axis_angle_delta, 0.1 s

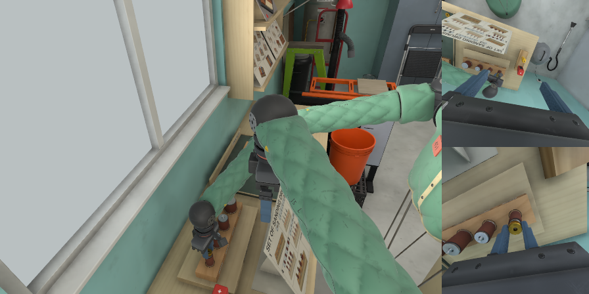R 839 218 145, 0 0 -100, 23 97 0, 26. L 619 318 584, 0 0 -100, 0 100 0, 110. Base. Camera 581 770 1058, 25 -77 -59, -96 -26 -6

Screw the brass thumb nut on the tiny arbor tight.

right position: 0.0 0.0 -0.1; rotation: -0.01 0.02 -1.00 2.6; gripper: 0.0
left position: 0.0 0.0 0.0
base: 0.0 0.0 0.0
